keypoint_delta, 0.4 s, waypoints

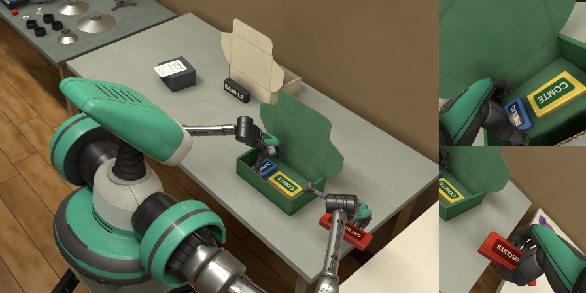R 350 1143 917, 0 100 -1, 63 0 78, 44, tips 16 15 124, 21 75 125, 4 74 125, -12 74 121, -27 70 109. L 172 1232 1256, 0 100 0, -76 0 -65, 92, tips 15 7 124, 21 -100 125, 4 -100 125, -13 -101 122, -28 -98 106. Base. Camera 2066, 1 68 73, 100 -1 0

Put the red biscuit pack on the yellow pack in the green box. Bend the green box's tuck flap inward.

R484502535511500511492500488t500514498i500493499m499495499r499498499l500500500 L485425506498501498504501504t500500500i500499500r500499500l500498499 B500500500
